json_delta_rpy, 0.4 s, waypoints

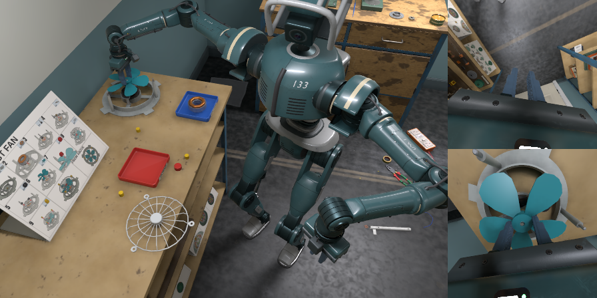R 267 -691 107, 0 0 -100, 91 41 0, 39. L 429 366 149, 0 0 -100, 20 98 0, 20. Base. Camera 903 475 1065, -48 -45 -75, -67 74 -2

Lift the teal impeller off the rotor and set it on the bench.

{"right": {"position": {"x": 0.4, "y": 3.9, "z": 49.2}, "rotation": {"roll": 0.0, "pitch": -0.1, "yaw": 0.0}, "grip": 0.27}, "base": {"forward": 0.0, "left": -0.1, "turn_left": 0.0}}
